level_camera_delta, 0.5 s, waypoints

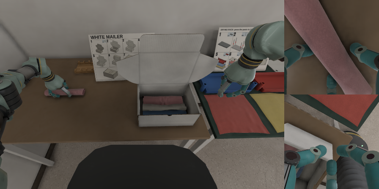R 354 406 348, 0 100 0, 0 0 -100, 20, tips 0 -18 147, 16 9 146, -16 9 146. L -499 606 520, 0 99 14, -4 -14 99, 65, tips 0 43 150, 34 -20 147, -34 -20 147. Base. Head 0 50. Camera 625, 0 77 64, 100 0 0

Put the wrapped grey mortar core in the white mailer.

R500500500500500500499t500499500i500500500m500500500 L500500500500500500484t500479500i498501500m502501500 B500500500
